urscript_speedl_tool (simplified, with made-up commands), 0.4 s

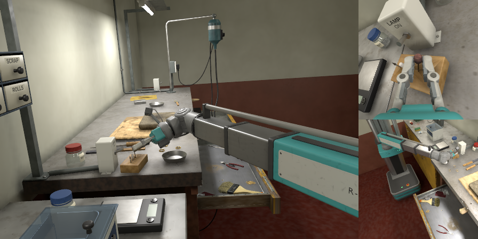R -163 317 947, -87 33 -37, -18 49 85, 10. Camera 605, -2 24 97, 100 6 0

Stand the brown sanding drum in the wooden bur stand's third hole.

speedl(in_tool([-0.004, 0.000, 0.005, -0.01, -0.01, -0.01]), a=5)
rq_move(225)
